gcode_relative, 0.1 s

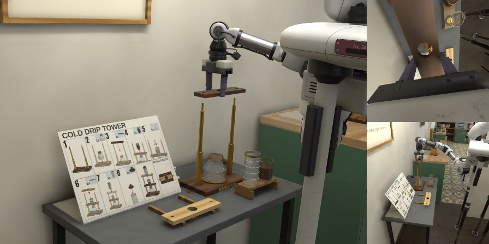R 744 3 369, -1 0 -100, -98 -20 1, 57. Base. Camera -624 1026 679, 81 -53 -24, -53 -84 5

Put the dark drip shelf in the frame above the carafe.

G91 G1 X-0.3 Y0.0 Z-1.0 A0.0 B0.0 C0.0 S47.5
